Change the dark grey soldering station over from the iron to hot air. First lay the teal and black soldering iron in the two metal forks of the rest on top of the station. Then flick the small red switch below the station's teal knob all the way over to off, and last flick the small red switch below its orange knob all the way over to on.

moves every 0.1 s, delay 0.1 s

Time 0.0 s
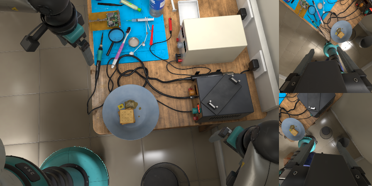C574 R555668256501600501577500436080e524631200 L459658319500600500577500436080e393611321

hold
R496501504500499500500 L496499503
R489503511501498500496 L491498507
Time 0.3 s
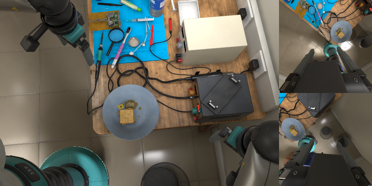C574 R554668256501600501577500436080e524631200 L459658319500600500577500436080e393611321

R479505520502496499500 L486497512
R471506527503495498493 L483497515
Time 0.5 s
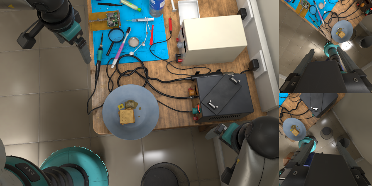C574 R551669260501600502578500437076e524631200 L456658321500600500577500437080e392611321

R466507533504494499500 L480496517
R462508537505493499497 L478495518
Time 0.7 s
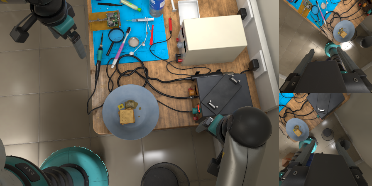C574 R545670266503600504580500441072e524631201 L453657324500600500577499436080e388612322

R461509538505493499500 L478495519
R461509538504493498496e498496520 L477495520e481503501
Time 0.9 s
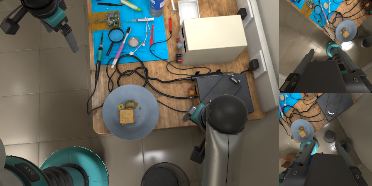C574 R536672274503600508584501445069e524631204 L448656328501600499577499436080e384613323

R461509538504493498500e496495523 L476496520e482502500
R460509538505493499497e496497525 L476496520
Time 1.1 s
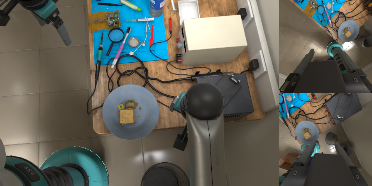C574 R528674282505599510586501450065e524631209 L443655333501600499577499436080e380614323

R461509538505493499500e495499527 L479496518
R462509538504493499496e493499530 L481496517
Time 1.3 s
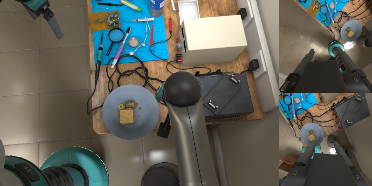C574 R519676290505599514589502454062e523630214 L438654337501600499577499436080e376615323

R462509538504493499500e491499531 L482496515
R461509538505493498497 L484497513
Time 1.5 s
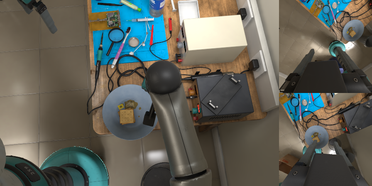C574 R511678299505598517591502459058e521630221 L434653340501600499577499436080e374616323

R461511537505493498500 L490498508
R462513537505492499496 L496499504
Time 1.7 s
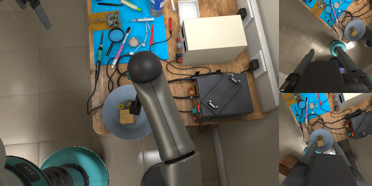C574 R503680307506598521593502464055e519630228 L431653343501600499577499436080e372617324

R463518536504493499500
R464521535504493498500
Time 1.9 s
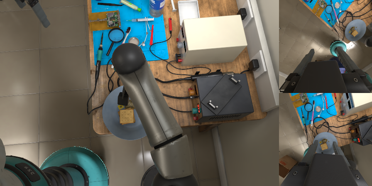C574 R494683315505597524595503469051e516631235 L430652343501600499577499436080e371617324

R465525534504494498500
R467528533505494499495
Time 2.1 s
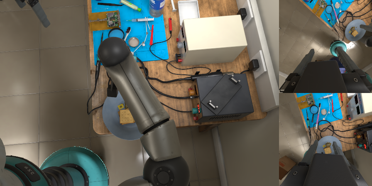C574 R486688322505596527597502474051e512632243 L430653343500600499577499436080e371617324

R469533531504494499500
R470536529504494499497e480516526
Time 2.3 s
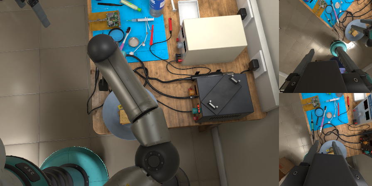C574 R479694329505595530598502478046e508636249 L430653343500600500577499436080e371617324

R471539527504495498500
R474540525504495498500
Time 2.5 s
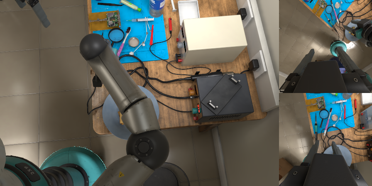C574 R473702335504595532598502483043e504639255 L430652343500600500577499436080e371617324

R476540523503495499500
R479537522503496499497
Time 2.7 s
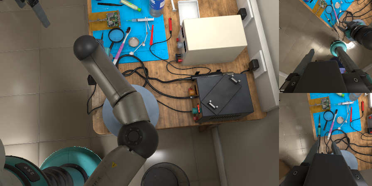C574 R467711341504594534599501486043e499644260 L430653343500600500577499436080e371617324

R482530518503497499500
R487522512502498499500
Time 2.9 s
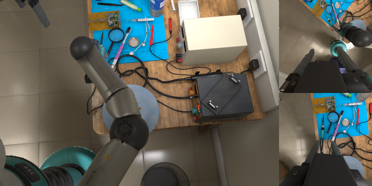C574 R462719345504593536599500489040e494649265 L430653343500600500577499436080e371617324

R493512507501499500500
R498505503501499500500
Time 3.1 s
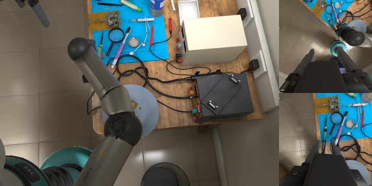C574 R460723347504593537600500490040e490653267 L430653343500600500577499436080e371617324

hold
hold
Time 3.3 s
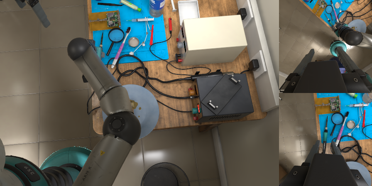C574 R460724348503593537600500491040e489654267 L430653343500600499577499436080e371617324

hold
R500508499
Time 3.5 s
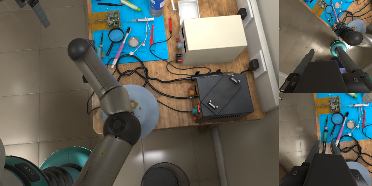C574 R460724348503593538600500491040e489654267 L430653343500600499577499436080e371617324

R499518498
R499525497
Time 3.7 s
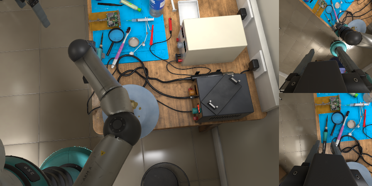C574 R460726348503593537600500491040e490654267 L430653343500600500577499436080e371617324

R499527497
R499526497
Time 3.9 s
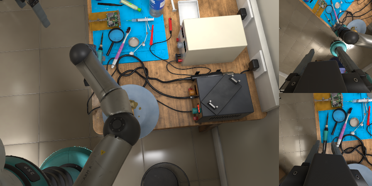C574 R460732347503593537600500491040e489657267 L430653343500600499577499436080e371617324

R499523499
R500520500
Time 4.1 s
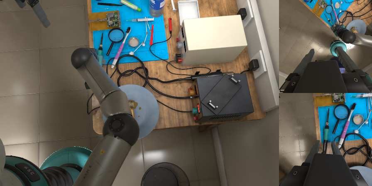C574 R459737347503593538600500491040e488660267 L430653343500600499577499436080e371617324

R500517500
R500510500
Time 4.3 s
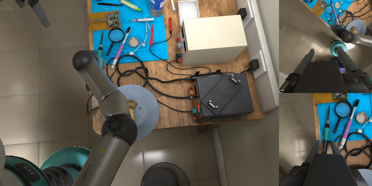C574 R459741347503593537600500491040e487663267 L430653343500600499577499436080e371617324

hold
hold
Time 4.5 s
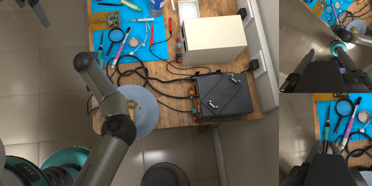C574 R459743347503593538600500491040e487665267 L430653343500600499577499436080e371617324

R500500499500500500460
hold
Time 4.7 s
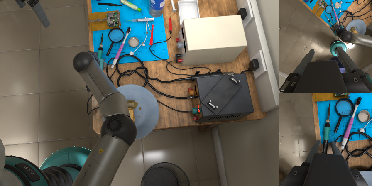C574 R459743347503593538600500491040e487665267 L430653343500600499577499436080e371617324

hold
hold
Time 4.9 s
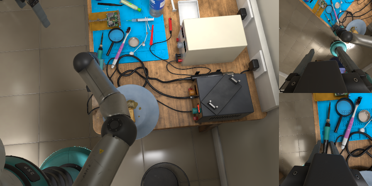C574 R459743346503593538600501491027e487665267 L430653343500600499577499436080e371617324

hold
hold
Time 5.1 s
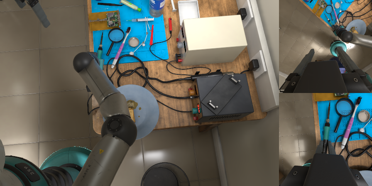C574 R459743346503593538600500491015e487664267 L430653343500600499577499436080e371617324

hold
hold
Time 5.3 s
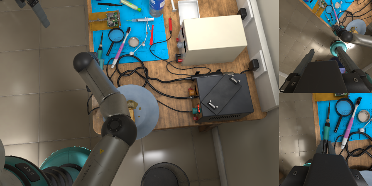C574 R459743346503593538600500491015e487664267 L430653343500600499577499436080e371617324

R501491501
R501481500
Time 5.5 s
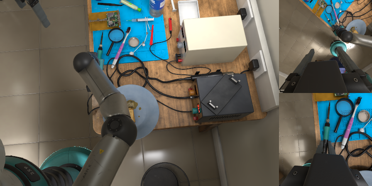C574 R459743346503593538600500491015e487664267 L430653343500600499577499436080e371617324

R502472496
R505468490
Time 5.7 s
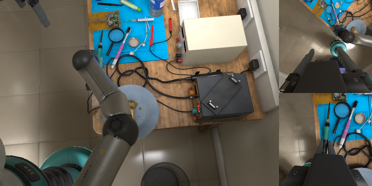C574 R460738346503593538600500491015e488662267 L430653343500600499577499436080e371617324

R510464481
R514464471
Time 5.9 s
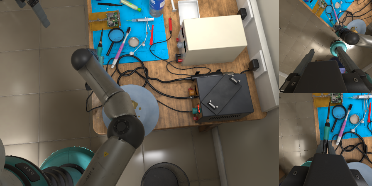C574 R461730343504592538600500491015e492657266 L430653343500600499577499436080e371617324

R516468462499501501500
R517473456
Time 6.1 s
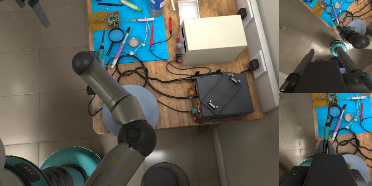C574 R464722337504592538600500491015e498652261 L430653343500600499577499436080e371617324

R516478454
R516479452
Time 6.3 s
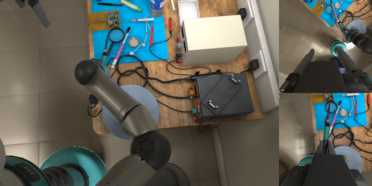C574 R468717327504592538600500490015e506647255 L430653343500600499577499436080e371617324

R518480452
R520481452
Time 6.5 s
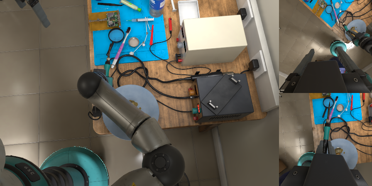C574 R472713317504592538600500490015e512643247 L430653343500600499577499436080e371617324

R521481453499501500500
R523481454498502500500
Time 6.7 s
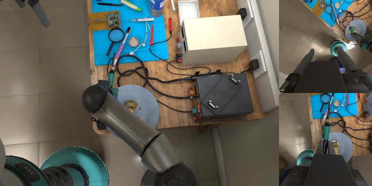C574 R476709307504592538599500490015e517640237 L430653343500600499577499436080e371617324

R526481456498502501500
R528482457499503501500e512492444
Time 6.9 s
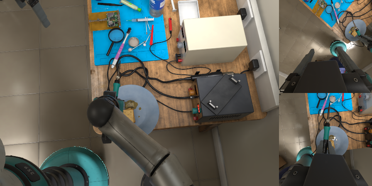C574 R481704297505593537599500488015e522638227 L430653343501600499577499436080e371617324

R532482459499504501500
R535482464499505500500
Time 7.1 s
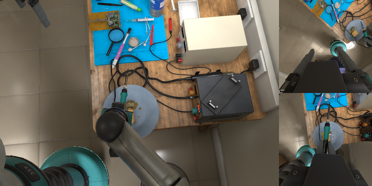C574 R488700288505593537599500486015e524636215 L430652343500600499577499436080e371617324

R543484478498508500500
R548487494497511501500
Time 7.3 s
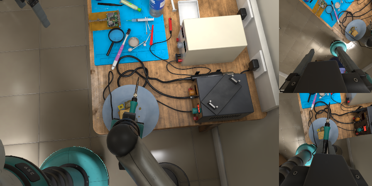C574 R496697281506593537598501482015e525636202 L430652343500600499577499436080e371617324

R550491511497513501500
R549495523498513500500 L500500500
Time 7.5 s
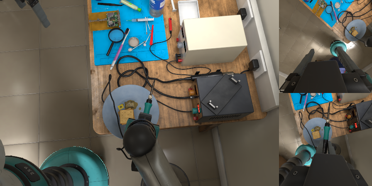C574 R506694281508594534596501473015e525637197 L430653343500600499577499436080e371617324

R547498530498514500500e500496526
R546498532498514500500e498494531
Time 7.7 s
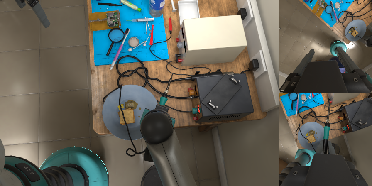C574 R517693286511594531593501464015e525637200 L430653343500600500577499436080e371617324

R546499533498513500500e497496534
R545501532499513500500e496500537
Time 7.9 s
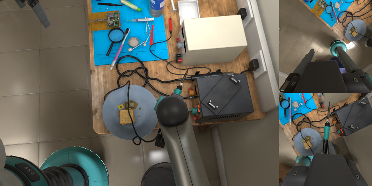C574 R526693293513595528589501455015e525636207 L430653343500600500577499436080e371617324

R545502532499513499500e494503539
R545504532499512499500e491506544
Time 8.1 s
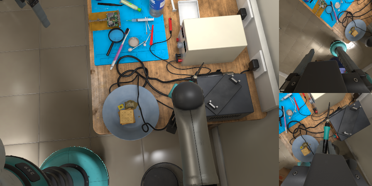C574 R536693300514596526584502446015e524635214 L430652343500600500577499436080e371617324

R542505531499511499500e487506544
R536505527499509499500
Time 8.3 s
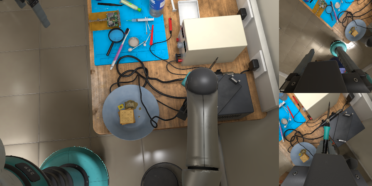C574 R545694306516596523579501439015e522637224 L430653343500600500577499436080e371617324

R527504520499507499500
R519504514500505499500
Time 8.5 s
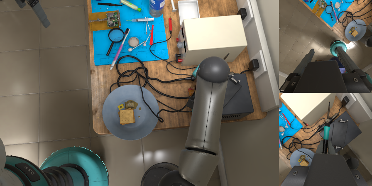C574 R552695311517596521576501435015e519638233 L430652343500600500577499436080e371617324

R510502508
R504500503
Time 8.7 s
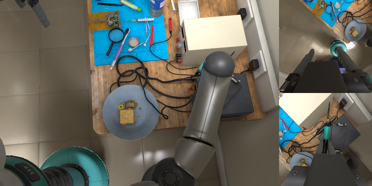C574 R556696314518596520573501432015e516640239 L430653343500600500577499436080e371617324

hold
hold
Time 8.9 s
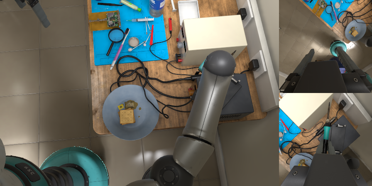C574 R556696314519596521573500432015e516641241 L430652343500600500577499436080e371617324

hold
R505501495
R511503489501500499500
